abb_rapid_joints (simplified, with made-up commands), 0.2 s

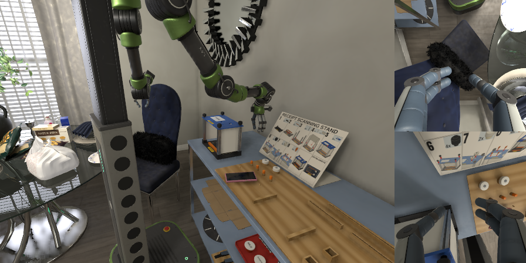R joints -1 32 56 31 -76 110, 669 -163 194, -5 -10 -99, -38 -92 12, 55, tips 0 -37 145, 12 36 147, -12 36 146. L joints 59 12 95 -42 -109 -94, 248 639 254, 0 0 -100, -93 37 0, 32, tips 0 25 145, 12 -24 146, -12 -25 147. Torso joints 831. Base. Camera -256 -867 582, 53 77 -34, 82 -57 -2
T_ROB_R: MoveAbsJ [-1.5,32.1,56.0,31.5,-75.7,109.6], v10, fine, tool0;
T_ROB_R: g_MoveTo 55.1;
T_ROB_R: Set_thumb [0.0,-36.6,145.3];
T_ROB_R: Set_index [11.5,35.7,146.5];
T_ROB_R: Set_middle [-11.5,35.5,146.3];
T_ROB_L: MoveAbsJ [59.5,12.0,95.1,-42.0,-108.6,-94.4], v10, fine, tool0;
T_ROB_L: g_MoveTo 32.5;
T_ROB_L: Set_thumb [0.0,25.0,145.2];
T_ROB_L: Set_index [11.5,-24.5,146.4];
T_ROB_L: Set_middle [-11.5,-24.7,146.7];
Set_torso [830.5];
Set_base [0.0,0.0,0.0];

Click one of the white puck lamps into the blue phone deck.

T_ROB_R: MoveAbsJ [3.2,26.9,56.9,29.4,-62.5,122.1], v300, fine, tool0;
T_ROB_R: g_MoveTo 55.5;
T_ROB_R: Set_thumb [0.0,-36.8,145.3];
T_ROB_R: Set_index [11.5,36.0,146.5];
T_ROB_R: Set_middle [-11.5,35.3,146.3];
T_ROB_L: MoveAbsJ [59.4,12.0,95.0,-42.0,-108.6,-94.3], v10, fine, tool0;
T_ROB_L: g_MoveTo 32.6;
T_ROB_L: Set_thumb [0.0,25.2,145.2];
T_ROB_L: Set_index [11.5,-24.6,146.3];
T_ROB_L: Set_middle [-11.5,-25.3,146.7];
Set_base [0.1,0.0,0.0];
